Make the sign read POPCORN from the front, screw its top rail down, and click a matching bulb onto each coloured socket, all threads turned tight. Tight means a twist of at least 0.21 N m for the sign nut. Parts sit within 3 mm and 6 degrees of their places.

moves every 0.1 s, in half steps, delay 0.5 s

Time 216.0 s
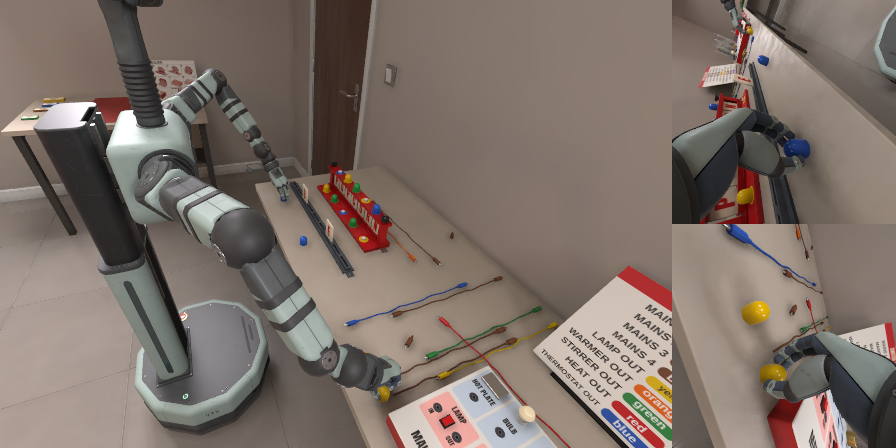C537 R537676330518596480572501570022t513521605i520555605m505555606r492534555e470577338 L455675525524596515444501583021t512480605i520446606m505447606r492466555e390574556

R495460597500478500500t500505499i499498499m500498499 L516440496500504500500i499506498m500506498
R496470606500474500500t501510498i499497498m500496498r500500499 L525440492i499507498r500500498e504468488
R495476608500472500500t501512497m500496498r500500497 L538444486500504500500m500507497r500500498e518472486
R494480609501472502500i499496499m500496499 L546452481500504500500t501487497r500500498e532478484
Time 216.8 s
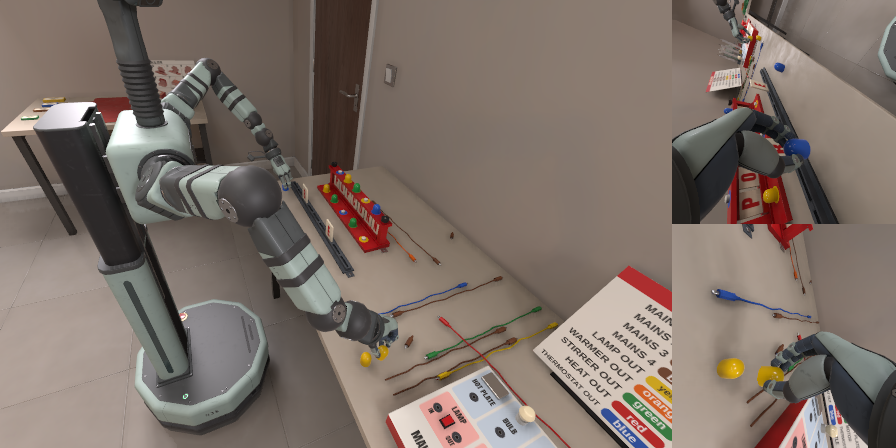C537 R537663354523596484556501583018t512521604i520550605m505554605r492534555e474561350 L460658524524596514446501584018t513478604i520447605m506448606r492466552e388562553

R494490611500466500500i499493498r500500498e520500552 L562494476500506500500i498508498r500499499
R494492611500466500500 L564498476t501484496r500499499
R494494611500466500500t501513497r500500498 L564504477499504498500t501484495
R494496611502468499500 L564508477499506498500i499508497r500499499
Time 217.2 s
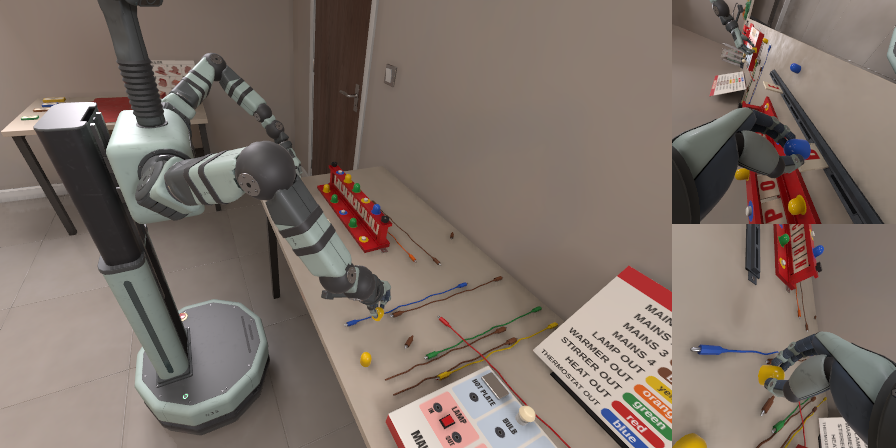C537 R537660378525596489535501593017t513522604i520550605m506554605r492534552e478557360 L472650519524596513450501586018t513478604i520447605m506448605r492466549e398559549

R494498611502468499500 L562512478500506500500
R494498611500468500500r500501499 L562514476500504500500t501483495i499509497
R494500611500470500500 L560518477499504498500
R494502611500472500500 L560522477499504498500
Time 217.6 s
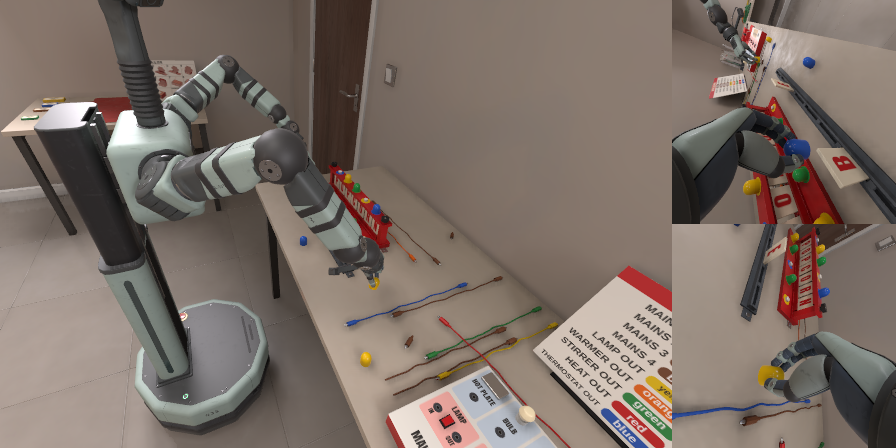C537 R536658401527596496511501599016t513522604i520549605m505554605r492534550e482557373 L487650514524596512453501588018t513478605i520447606m505448605r492465548e411561543

R495506608500472500500 L558526478502504499500
R495508608502474499500r500501499 L552530480502504499500
R495512602502478499500t501513496m500493497 L542532482
R495518591499482498500 L531532487499502498500
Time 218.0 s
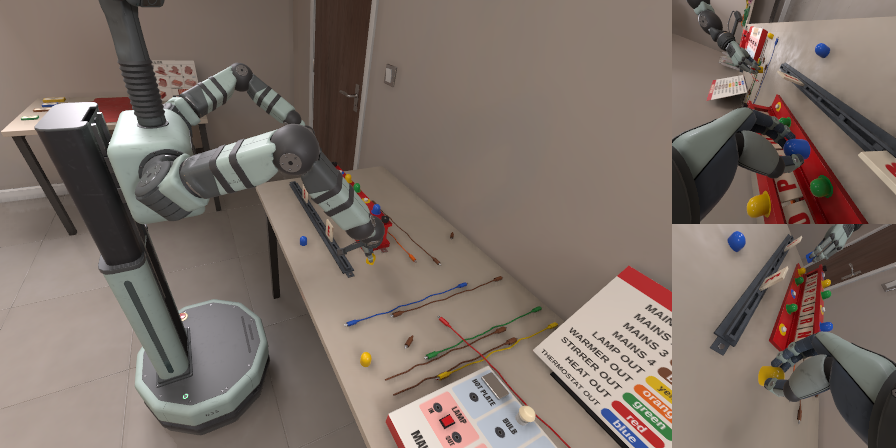C537 R536658426527596503487501599016t513523605i520548605m505554605r492535548e486561386 L501653509524596511456501590018t513478604i520447605m505448605r492464547e423566536

R498526562499488498500t501514496 L519530494
R501528532502492499500 L509526501
R500518511 L503514501
hold
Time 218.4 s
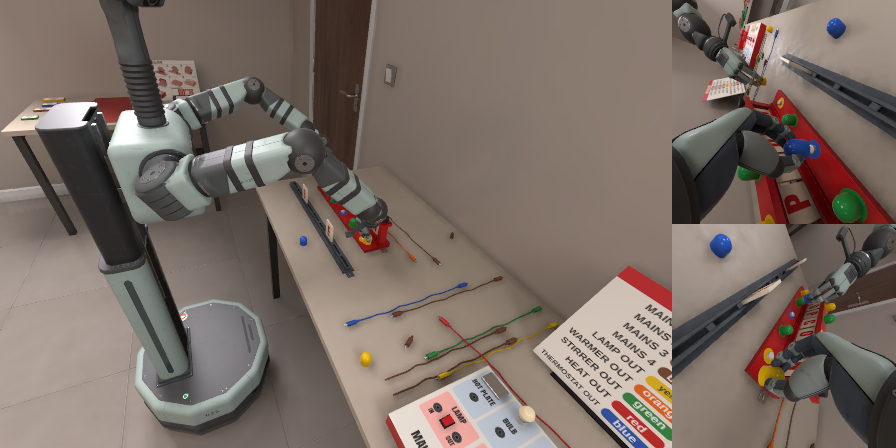C537 R536660450526596508467500595016t513523605i520548605m505554605r492536547e488569400 L513660504525596511459501591018t513478604i520447605m505448605r492464547e433576528

R497498499
hold
hold
hold
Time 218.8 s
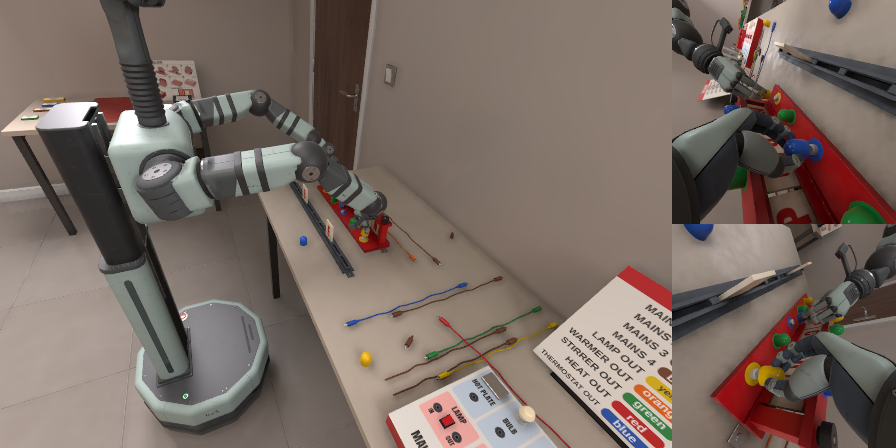C537 R536666461525596511459501591016t513523604i520548605m505554605r492536547e489578405 L517666503525596510460501592018t513478604i520447605m505448605r492464547e436582526

hold
R498498496
hold
R497498499
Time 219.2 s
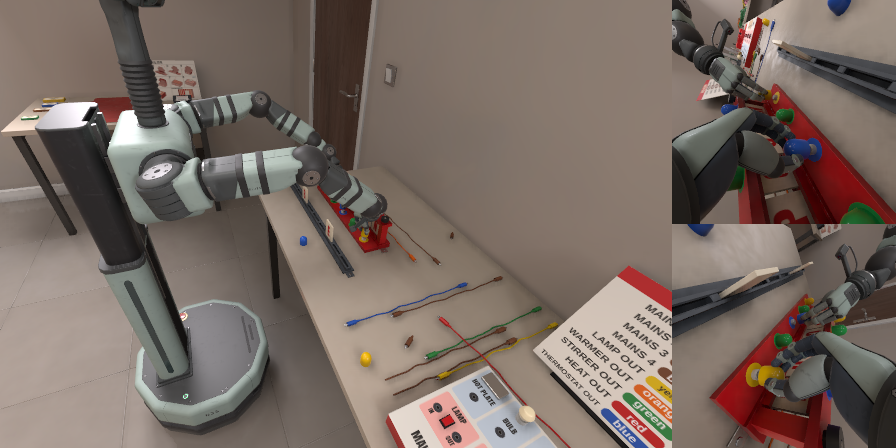C537 R536666462525596511459500591016t513523604i520548605m505554605r492536547e489579405 L518666503526596510460501592018t513478604i520447605m505448605r492464547e436582526

hold
hold
R494506502508500492500t501521493i498490496m500489495 L500506500499500503500t502475491i498513495m500512494
R491512504516500487500t502526490i498488495m500487494 L504512498497500503500t503469486i497516493m499516492
R492514501513500490500t502527490 L504514498t503468486
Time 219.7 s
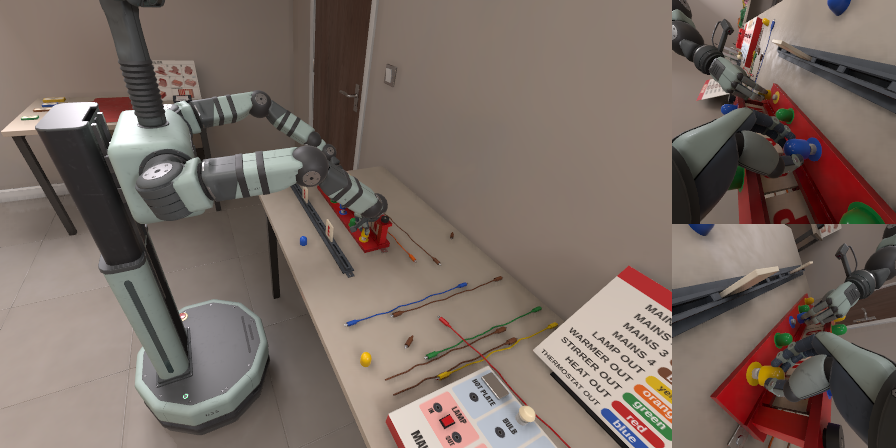C537 R536666461525596511459500591016t513523604i520548605m505554605r492536547e489579405 L518666503525596510460501592018t513478604i520447605m505448605r492464547e436582526

R497512499t501524491i498490496 L500512500t503468486i497517494m499517492
R497514499t501523492 L497514499i498518493
R496514502 L497516499
R498518501t503525491m500486494 L498516501
R497524499t504528489i497489496m499484493 L498518501
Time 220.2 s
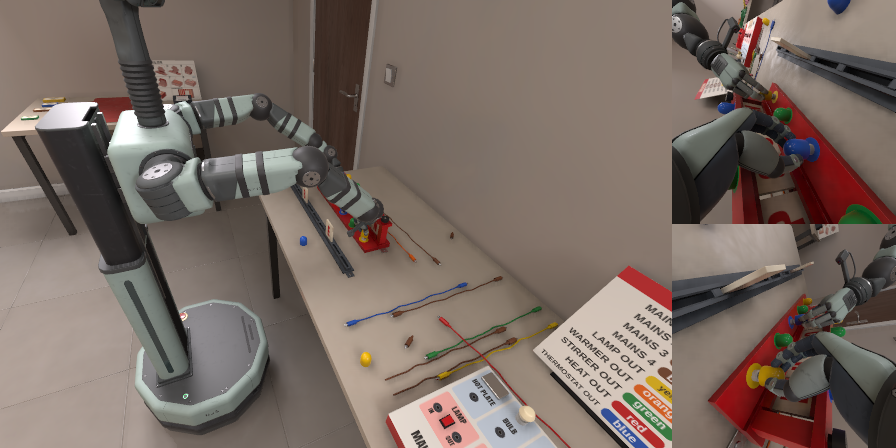C537 R536669462531593518459496591014t512524604i521547605m505553605r492536547e489579404 L518668503524597509460502592016t512477604i520447605m503449605r492464547e437585525

R501524502t505531487i497488495m499483492 L498522501
R503528503t505533485i497487494 L499528503
R505534502i497486494m500485493 L501534502499500503500
R506538504i496487494 L502540504t507467485i495515494
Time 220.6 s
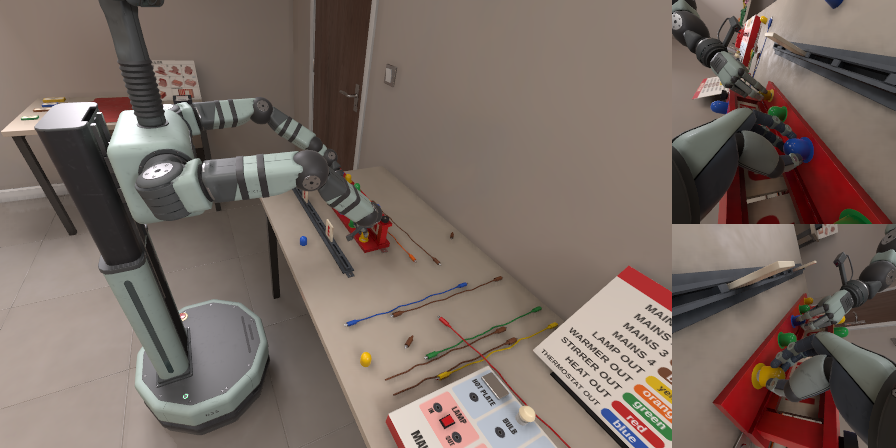C537 R535671462532593518459496591014t511523604i520546605m505554605r492536547e490582404 L518671503524597509460502592015t511476604i522448605m501451605r492464547e438587524

R505538502 L500540504
R506538504
R509536505
hold
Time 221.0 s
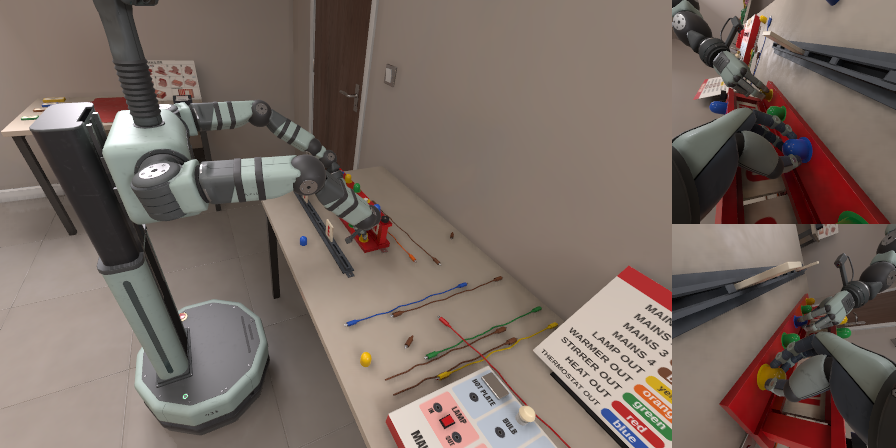C537 R535672462533592519459495591013t512522605i521545604m505552604r492536547e490585404 L519672503526596509460502592015t509477604i522449605m501451605r492464547e439590523

R510532504t506527491i500489495m500489496 L502534504
R509516505t502510498i500496499m500496499 L501516502
R507500506t500499500i500501500m499500500 L498500501
R504498505m500501500 L498498501
